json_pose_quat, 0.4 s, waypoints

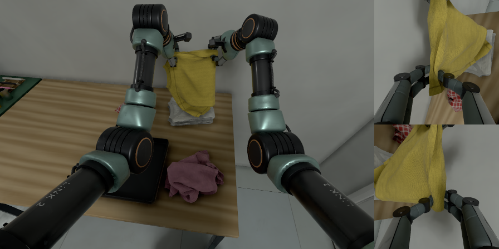R 787 -100 1104, 68 38 -62, 64 10 76, 1, tips 0 -8 142, 12 10 145, -12 10 145. L 764 45 1107, 65 -18 -74, -76 -10 -64, 2, tips 0 8 143, 12 -11 146, -12 -10 146. Base. Head 0 49. Camera 134 -1 1442, 66 0 -75, 0 -100 0
{"right": {"position": [0.787, -0.100, 1.104], "rotation": [0.176, 0.541, 0.720, 0.397], "gripper": 0.001, "thumb": [0.000, -0.008, 0.142], "index": [0.012, 0.010, 0.145], "middle": [-0.012, 0.010, 0.145]}, "left": {"position": [0.764, 0.045, 1.107], "rotation": [0.171, -0.670, 0.650, -0.316], "gripper": 0.002, "thumb": [0.000, 0.008, 0.143], "index": [0.012, -0.011, 0.146], "middle": [-0.012, -0.010, 0.146]}, "base": [0.000, 0.000, 0.000], "head": [-0.001, 0.851]}

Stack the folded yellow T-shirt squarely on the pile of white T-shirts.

{"right": {"position": [0.877, -0.085, 1.042], "rotation": [0.224, 0.522, 0.694, 0.443], "gripper": 0.000, "thumb": [0.000, 0.011, 0.132], "index": [0.012, -0.007, 0.137], "middle": [-0.012, -0.007, 0.137]}, "left": {"position": [0.853, 0.059, 1.043], "rotation": [0.266, -0.635, 0.616, -0.382], "gripper": 0.000, "thumb": [0.000, -0.012, 0.131], "index": [0.012, 0.008, 0.137], "middle": [-0.012, 0.008, 0.137]}}
